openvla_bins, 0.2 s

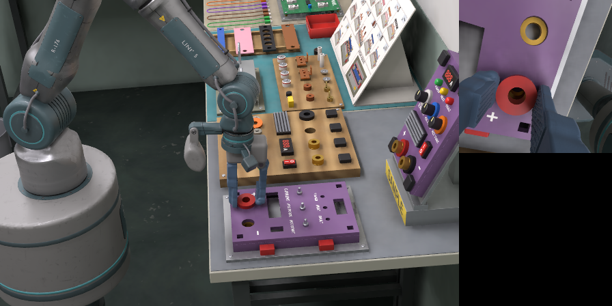R 16 99 1644, -1 86 51, -100 1 -3, 38. Base. Camera 1827, -7 -84 -54

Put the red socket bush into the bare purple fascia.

129 128 128 122 128 128 79 128 128 128
